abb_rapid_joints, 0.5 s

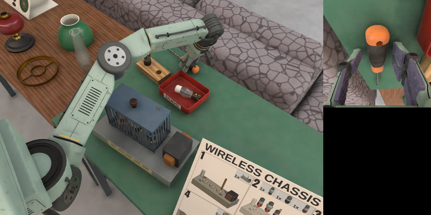R joints -38 109 116 52 -101 -86 -102, 872 259 26, -2 34 -94, -100 -5 0, 55. Torso joints 619. Base. Camera 324 -357 833, 32 49 -81, 83 -56 -2
MoveAbsJ [-38.4,108.7,116.5,52.4,-101.3,-86.0,-102.0], vmax, fine, tool0;
g_MoveTo 55.1;
Set_torso [619.4];
Set_base [0.0,0.0,0.0];

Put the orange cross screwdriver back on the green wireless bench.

MoveAbsJ [-38.2,110.5,114.9,51.6,-101.7,-88.6,-101.2], vmax, fine, tool0;
g_MoveTo 58.0;
Set_base [-0.1,0.1,0.0];
